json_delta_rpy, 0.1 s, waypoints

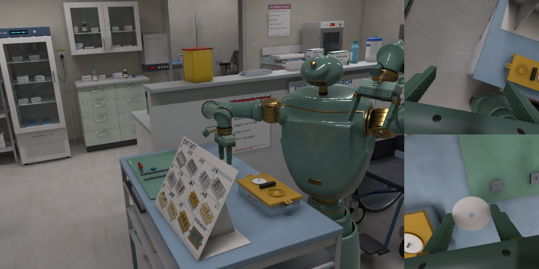R 377 -328 114, 0 0 -100, -46 -89 0, 59. L 477 262 389, 41 -17 -90, -38 -93 1, 110. Base. Camera 1574 504 679, -75 -60 -29, -61 79 -5

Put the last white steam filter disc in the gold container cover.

{"right": {"position": {"x": 32.1, "y": 120.5, "z": -3.4}, "rotation": {"roll": 0.4, "pitch": -0.2, "yaw": 0.5}, "grip": 0.48}, "left": {"position": {"x": 0.0, "y": 0.4, "z": 0.0}}, "base": {"forward": 0.1, "left": -0.4, "turn_left": 0.0}}
